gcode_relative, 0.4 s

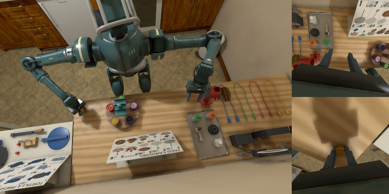R 279 -382 830, 0 -1 -100, 70 -71 0, 31. L 406 369 1142, 33 -7 -94, -22 -98 0, 48. Base. Camera 660 87 1920, -36 3 -93, 12 99 -2

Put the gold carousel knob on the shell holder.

T1 G91 G1 X6.2 Y31.3 Z56.7 A0.0 B0.0 C3.3 S23.5
